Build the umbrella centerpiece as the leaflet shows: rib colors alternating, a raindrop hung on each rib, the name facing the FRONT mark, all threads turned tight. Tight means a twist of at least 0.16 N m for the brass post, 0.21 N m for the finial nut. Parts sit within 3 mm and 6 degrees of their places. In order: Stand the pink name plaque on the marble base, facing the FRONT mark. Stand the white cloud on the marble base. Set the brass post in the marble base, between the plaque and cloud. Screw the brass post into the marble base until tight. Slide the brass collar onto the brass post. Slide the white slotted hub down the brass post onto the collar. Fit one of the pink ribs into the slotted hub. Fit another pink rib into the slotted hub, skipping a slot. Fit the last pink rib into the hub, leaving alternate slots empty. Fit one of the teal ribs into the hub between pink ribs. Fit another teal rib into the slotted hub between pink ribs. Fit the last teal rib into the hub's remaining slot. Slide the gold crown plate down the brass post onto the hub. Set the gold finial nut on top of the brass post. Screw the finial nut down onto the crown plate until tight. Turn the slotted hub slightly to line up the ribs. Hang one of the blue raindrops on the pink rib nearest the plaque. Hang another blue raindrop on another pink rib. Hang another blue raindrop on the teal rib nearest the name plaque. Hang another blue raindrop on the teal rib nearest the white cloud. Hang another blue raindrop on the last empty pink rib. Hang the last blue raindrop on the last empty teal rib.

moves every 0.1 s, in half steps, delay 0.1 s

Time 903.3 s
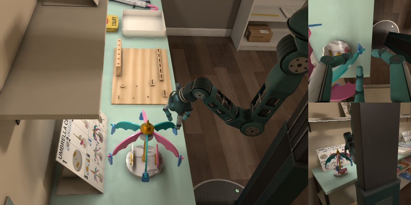C547 R538742454500600500588500452047t500473653i536521653m476514653e608720437

R495516504500494500500
R495516504500494500500
R497516503
R501518502
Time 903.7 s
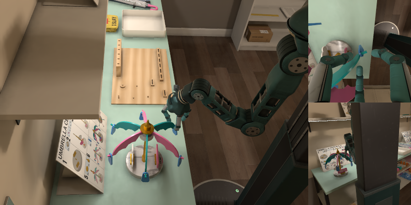C547 R537745454501600500590500456047t500473653i536521653m476514653e609720437

R500526500
R499534498
R500538500
R500538500
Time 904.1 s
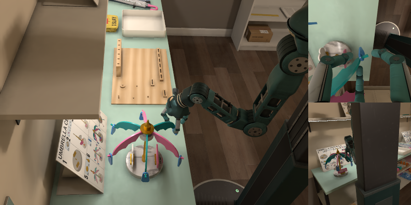C547 R537751454501600500590500456047t500473653i536521653m476514653e612720436

R500530500
R500522500
hold
R502504499
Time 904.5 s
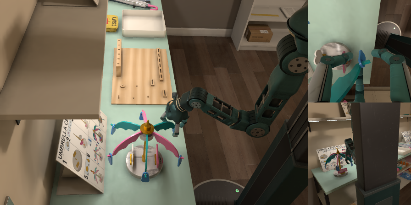C547 R537757455501600500590500456047t500473653i536521653m476514653e614720436

hold
hold
Rt500510500m509495500
Rt500514500m508495501
Rt500514500m508495501
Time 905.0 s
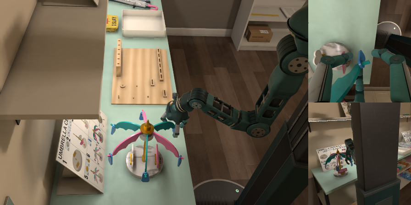C547 R537757454500600500590500456046t500474653i536521653m478513653e615720436

Rm508495499
hold
hold
hold
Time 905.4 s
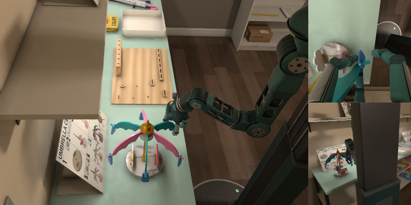C547 R537757454500600500590500456029t500488653i536521653m488507653e615720436

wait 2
R501500502
R501500504
R504500505
hold
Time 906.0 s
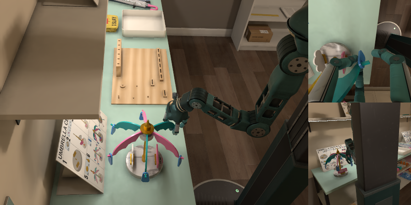C547 R537757455500600500590500456027t500488653i536521653m489506652e615720436

hold
hold
R503498503
R506498505
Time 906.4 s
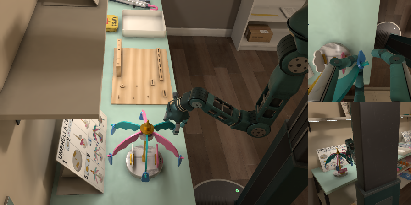C547 R538757455500600500590500456027t500488653i536521653m489506652e615720436

R508496506
R507496504
hold
hold
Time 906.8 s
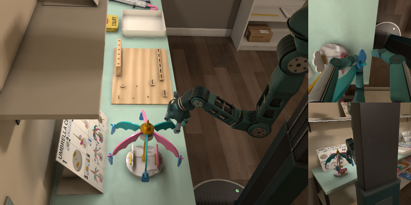C547 R539756456500600500590500456027t500488653i536521653m489506652e616720436

hold
hold
R498500499
hold
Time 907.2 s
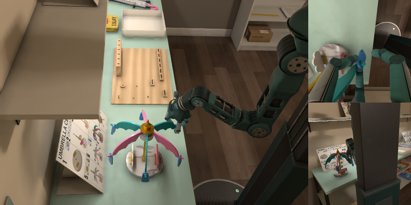C547 R539756456500600500590500456027t500488653i536521653m489506652e616720436

R498502499
R498502499
R497500497
R495500497
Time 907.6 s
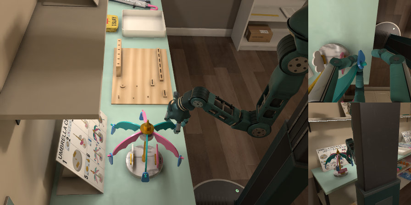C547 R539756456500600500590500456027t500488653i536521653m489506652e616720436

R495500497
hold
hold
hold
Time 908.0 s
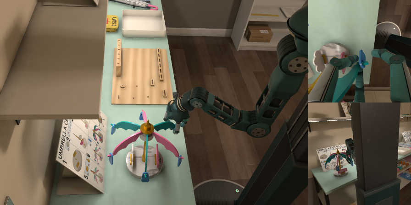C547 R538756455500600500590500456027t500488653i536521653m489506652e615720436

Rt500488499m492505499
hold
Rt500486500m491505500
Rm491505501
hold
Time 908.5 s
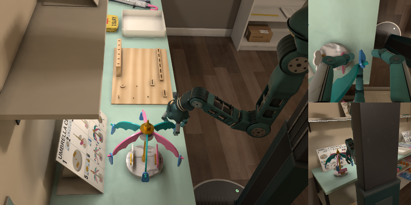C547 R538756455500600500590500456042t500475652i536521653m481511652e615720436

Rt500499500
hold
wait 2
R500486500
R500468500
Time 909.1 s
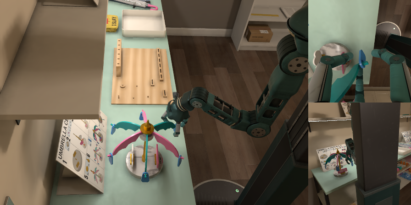C547 R538756455500600500590500456048t500473652i536521653m476514653e615720436

R500446500
R499432498496502501500
R494420493485514506500
R490418486473530514500
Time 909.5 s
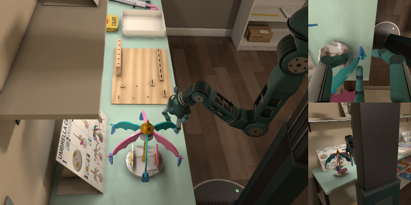C547 R538747455500600499590500456048t500473652i536521653m476514653e611720437

R484428480458546521500
R479438477449556526500
R474442474444560529500
R470442476442562530500
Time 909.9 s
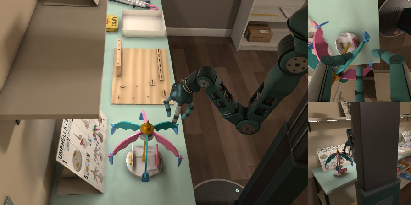C547 R534732451482595476573497432048t500473652i536521653m476514653e605719439

R466442477440562528500
R463446480437560527500
R461454482436560523500
R462460484433558520500
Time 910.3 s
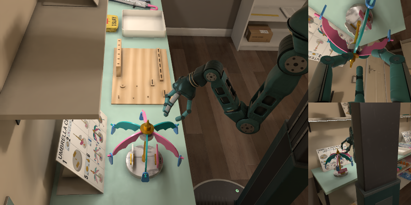C547 R527719446449573455541475412048t500473652i536521653m476514653e607719439

R461462480430556517500
R462462476427554513500
R461458468424550510500
R462452463423546508500
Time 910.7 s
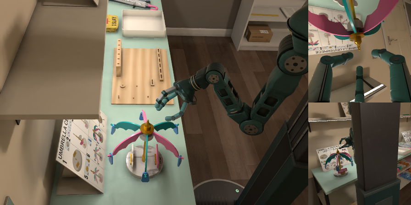C547 R518710441423542453513437423048t500473652i536521653m476514653e610720438

R463446459421542507500
R462442455418538506500
R462440451416536500500
R463440446415532496500
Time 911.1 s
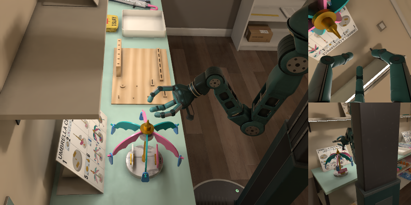C547 R510699433408514463499406467048t500473652i536521653m476514653e609720437

R464444444416530490500
R466452443416528483500
R471462444418526476500
R475474445418526470500
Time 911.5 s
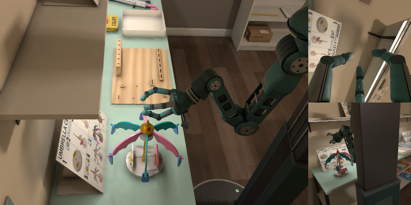C547 R502687422402503481492404526048t500473652i536521653m476514653e601718436

R482490445422526463500
R486506446426524455500
R493528448432524447500
R496550451439526441500
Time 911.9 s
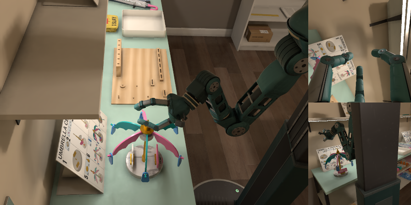C547 R498685411402521493481436575048t500473652i536521653m476514653e589715432

R503572455446528432500
R507588460454528428500
R513602465465526423500
R516616470472526421500
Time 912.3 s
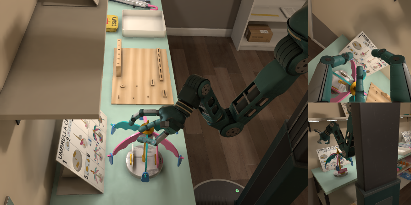C547 R499699402420560495479480596048t500473652i536521653m476514653e582712429

R522620475482524420500
R523622479491520421500
R517614489499516427500
R512604497504514436500
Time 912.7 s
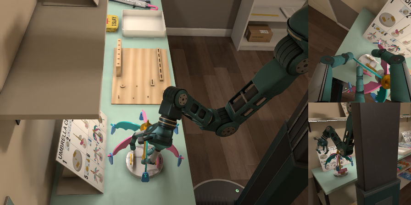C547 R504725396464593495491502600048t500473652i536521653m476514653e576709427

R506576505505510453500
R502548508504506472500
R500522506502502487500
hold
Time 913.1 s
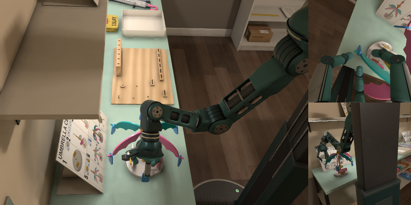C547 R506741396498600499500501600048t500473652i536521653m476514653e569705426

hold
hold
R500500500t500487500i491495500
Rt500485500i488493500
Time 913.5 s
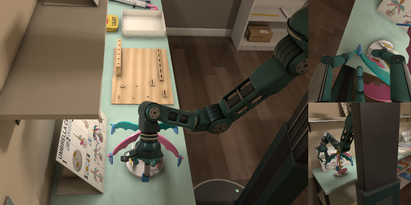C547 R507742397500600500500500600048t500473652i536521653m476514653e568704426

Ri488493500
Rt500494500
hold
hold
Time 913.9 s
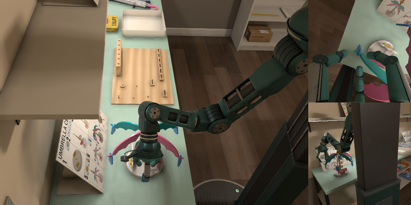C547 R507742397500600500500500600048t500458653i525514653m476514653e568704426

hold
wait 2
R499508502500502500500
R499518504501504502500
R500522506
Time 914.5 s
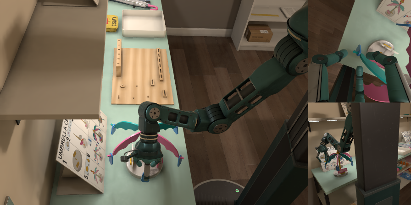C547 R506743397500600500501500600048t500458653i523514653m476514653e568704426

R501524502
R500530500
R500536500
R500538500
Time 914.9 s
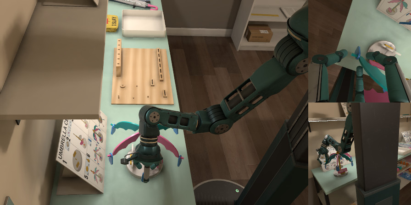C547 R506749397500600500501500600048t500458653i523514653m476514653e570705427

R500538500
R500530500
R500522500
hold
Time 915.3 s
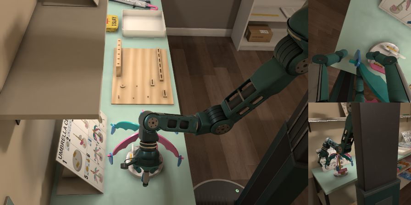C547 R506756397500600500501500600048t500458653i523514653m476514653e571706427

hold
R500500500
hold
Ri491495500m509495500
Ri492495501m508496502
Ri491495500m508495501
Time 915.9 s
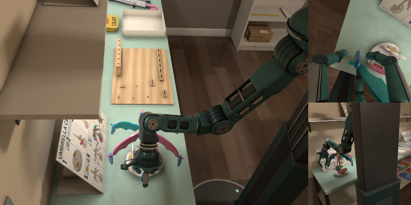C547 R506757397499600500501500600046t500458653i522513653m477513653e571706427

Ri492495499m509495499
hold
hold
hold
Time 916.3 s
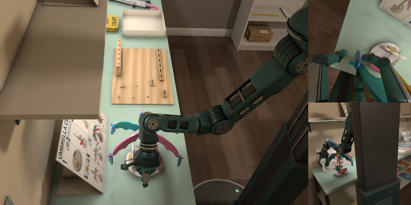C547 R506757397499600500501500600030t500458653i512507653m488507653e571706427

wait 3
R499500498
R500500494
R500498494
R501498496
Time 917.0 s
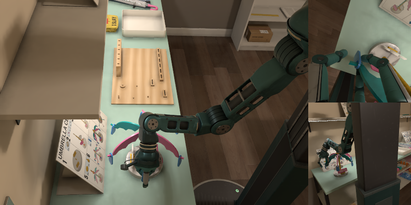C547 R506757397499600500501500600027t500458653i510506652m490506652e571706427

hold
R499500498
hold
hold
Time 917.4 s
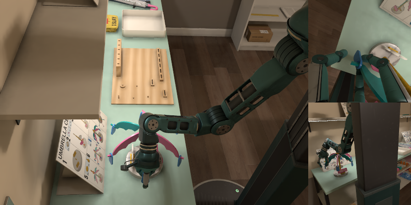C547 R506757396499600500501500600027t500458653i510506652m490506652e571706426

hold
R501500496
R500498494
R500498494
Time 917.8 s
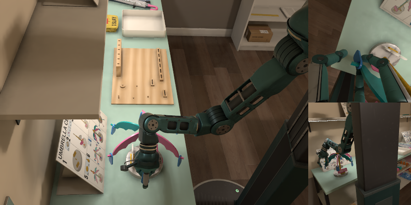C547 R506757396499600500501500600027t500458653i510506652m490506652e571706426

hold
hold
hold
R501500502
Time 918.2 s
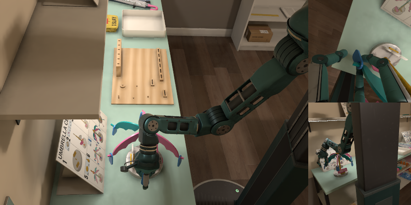C547 R506756395500600500501500600027t500458653i510506652m490506652e571706426

hold
R501500504
R499500504
R499500504
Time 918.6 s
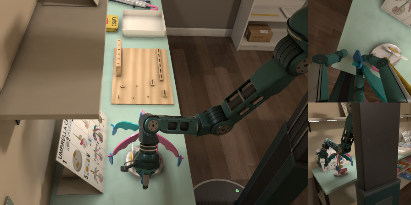C547 R506756395499600500501500600027t500458653i510506652m490506652e571706426

R499500504
R501500504
R502502506
hold
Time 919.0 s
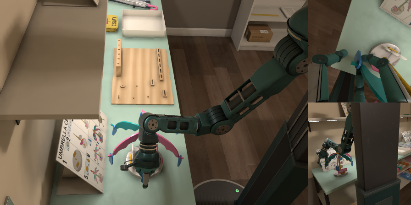C547 R506756396499600500501500600027t500458653i510506652m490506652e571706426

hold
hold
Ri508505499m492505499
hold
Ri508505500m491505500
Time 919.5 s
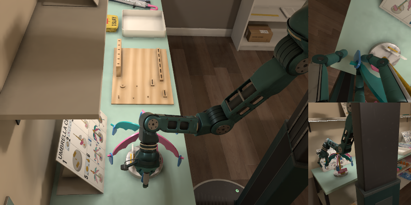C547 R506757397499600500501500600029t500458653i511506652m489506652e571706427

Ri509505501m491505501
hold
hold
hold
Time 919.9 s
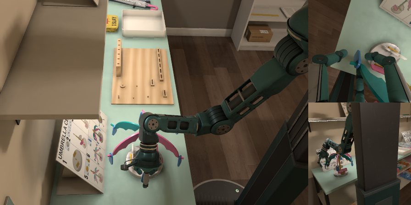C547 R506757397499600500501500600045t500458653i522513652m478513652e571706427

hold
hold
R500484500
R500466500
R498444501
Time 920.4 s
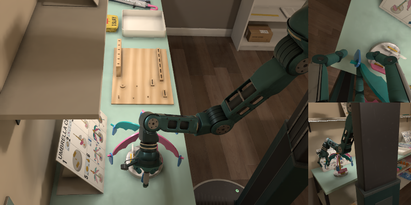C547 R506755397499600500501500600048t500457653i524514653m476514652e571706427

R500428500499500502500
R500406500496500516500
R502388501495498533500
R504374505496494556500
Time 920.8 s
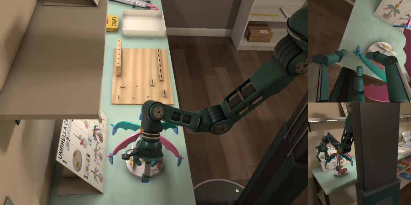C547 R506739397492600498501502600048t500457653i524514653m476514652e571706427

R504370507496488572500
R499370511504482582500
R492376515513476586500
R485392521525472584500
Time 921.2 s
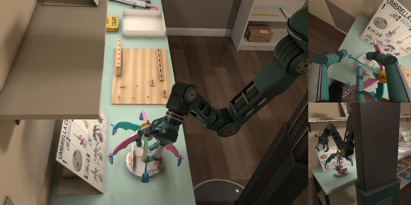C547 R505712398444583495491500600048t500457653i524514653m476514652e579711428

R480408525535472581500
R475426528546472576500
R474440531555472571500
R473454535563472565500
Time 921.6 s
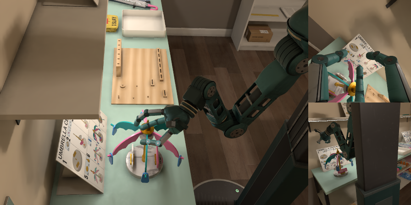C547 R500693404409542496480466592048t500457653i524514653m476514652e587714430

R472466538570474559500
R472476538574476553500
R472482538577478550500
R472488538580478545500
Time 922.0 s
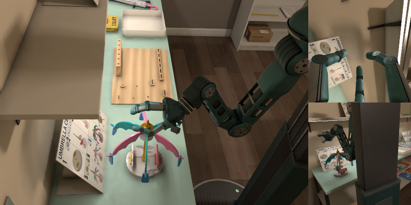C547 R494685411401506490489420559048t500457653i524514653m476514652e592716432

R472494540585478539500
R475496541585478533500
R475498541588480530500
R475500541589480526500
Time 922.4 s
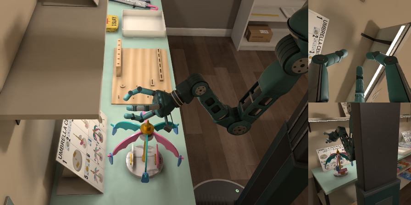C547 R488683419404490472509400504048t500457653i524514653m476514652e593717435

R476502538588480522500
R478504540589480517500
R478508540590480515500
R478510540593480512500
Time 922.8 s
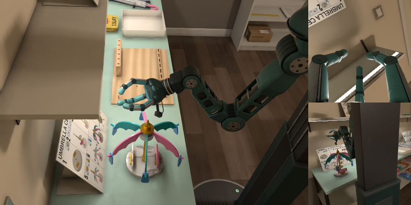C547 R484684427411500455526419448048t500457653i524514653m476514652e589715438

R480514537592478506500
R480518539592478502500
R482524537591478498500
R482532537590478494500
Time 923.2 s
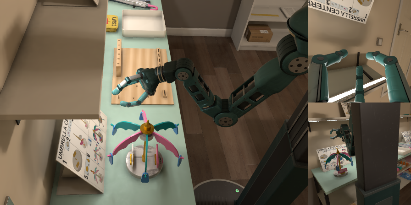C547 R479688435418528450541467415048t500457653i524514653m476514652e581712441

R482540537590478488500
R482548537589476482500
R483562534586474474500
R485582534581472465500
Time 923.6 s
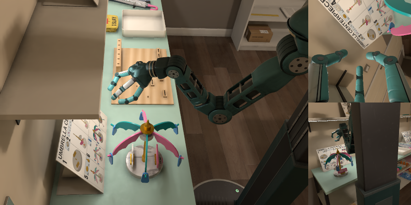C547 R476698443430563466555516418048t500457653i524514653m476514652e575709441

R484600532575470459500
R485616527562470450500
R485626521548474444500
R488624514529482443500
